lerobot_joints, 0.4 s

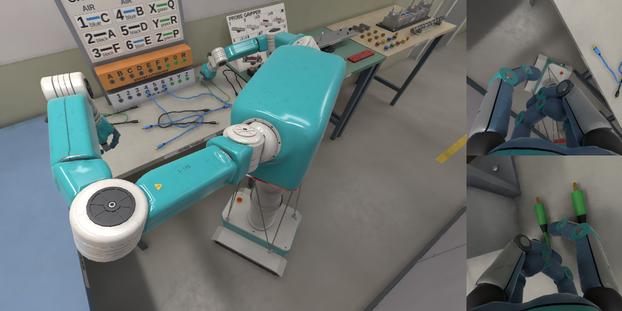R joints 50 61 -60 99 -141 61 64, 579 -344 863, 61 -7 -79, -79 7 -61, 0, tips 0 16 97, 15 0 123, 0 -16 73, -15 0 123. L joints 91 99 -71 114 -71 85 17, 405 397 1115, 19 -7 -98, 92 -33 20, 0, tips 0 -16 97, 15 0 123, 0 15 73, -15 0 123. Torso joints 447. Base. Camera -91 602 1597, 27 -56 -78, -89 -46 1
{"right_j1.pos": 50.3, "right_j2.pos": 61.4, "right_j3.pos": -60.3, "right_j4.pos": 99.2, "right_j5.pos": -140.6, "right_j6.pos": 60.6, "right_j7.pos": 63.8, "right_grip.pos": 0, "right_thumb_x.pos": 0.0, "right_thumb_y.pos": 15.9, "right_thumb_z.pos": 97.2, "right_index_x.pos": 15.1, "right_index_y.pos": 0.0, "right_index_z.pos": 122.8, "right_middle_x.pos": 0.0, "right_middle_y.pos": -16.2, "right_middle_z.pos": 72.6, "right_ring_x.pos": -15.2, "right_ring_y.pos": 0.0, "right_ring_z.pos": 123.0, "left_j1.pos": 90.6, "left_j2.pos": 98.7, "left_j3.pos": -71.1, "left_j4.pos": 114.5, "left_j5.pos": -71.4, "left_j6.pos": 85.1, "left_j7.pos": 17.3, "left_grip.pos": 0, "left_thumb_x.pos": 0.0, "left_thumb_y.pos": -16.3, "left_thumb_z.pos": 96.7, "left_index_x.pos": 15.1, "left_index_y.pos": 0.0, "left_index_z.pos": 122.8, "left_middle_x.pos": 0.0, "left_middle_y.pos": 15.4, "left_middle_z.pos": 72.9, "left_ring_x.pos": -15.2, "left_ring_y.pos": 0.0, "left_ring_z.pos": 122.9, "t1.pos": 446.9, "forward.pos": 0.0, "left.pos": 0.0, "turn_left.pos": 0.0}

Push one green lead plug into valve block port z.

{"right_j1.pos": 50.0, "right_j2.pos": 59.1, "right_j3.pos": -60.8, "right_j4.pos": 94.8, "right_j5.pos": -141.2, "right_j6.pos": 58.2, "right_j7.pos": 62.5, "right_grip.pos": 0, "right_thumb_x.pos": 0.0, "right_thumb_y.pos": 23.1, "right_thumb_z.pos": 84.7, "right_index_x.pos": 15.7, "right_index_y.pos": 0.0, "right_index_z.pos": 122.5, "right_middle_x.pos": 0.0, "right_middle_y.pos": -17.2, "right_middle_z.pos": 78.7, "right_ring_x.pos": -15.8, "right_ring_y.pos": 0.0, "right_ring_z.pos": 123.1, "left_j1.pos": 90.6, "left_j2.pos": 98.5, "left_j3.pos": -71.1, "left_j4.pos": 114.4, "left_j5.pos": -71.4, "left_j6.pos": 85.1, "left_j7.pos": 17.3, "left_grip.pos": 0, "left_thumb_x.pos": 0.0, "left_thumb_y.pos": -23.0, "left_thumb_z.pos": 84.2, "left_index_x.pos": 14.9, "left_index_y.pos": 0.0, "left_index_z.pos": 122.8, "left_middle_x.pos": 0.0, "left_middle_y.pos": 16.7, "left_middle_z.pos": 77.9, "left_ring_x.pos": -14.9, "left_ring_y.pos": 0.0, "left_ring_z.pos": 122.7, "t1.pos": 446.9, "forward.pos": 0.0, "left.pos": 0.0, "turn_left.pos": 0.0}
